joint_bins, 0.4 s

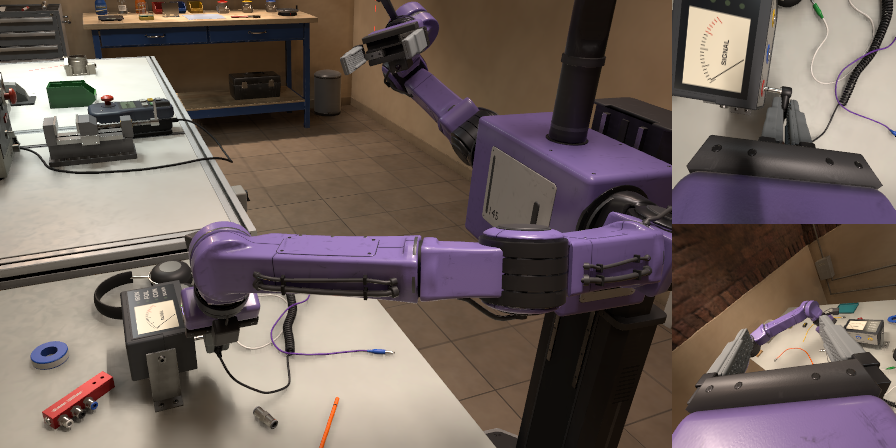R joints 143 72 88 136 88 36 48, 378 -62 447, 61 79 -7, 73 -60 -32, 94. L joints 104 23 68 54 111 82 -86, 666 108 86, 7 -46 -88, -99 -10 -2, 10. Torso joints 667. Base. Camera 692 800 610, -25 -86 -45, -96 27 2

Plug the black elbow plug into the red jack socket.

128 128 128 128 128 128 128 255 124 121 129 113 129 132 121 1 128 128 128 128
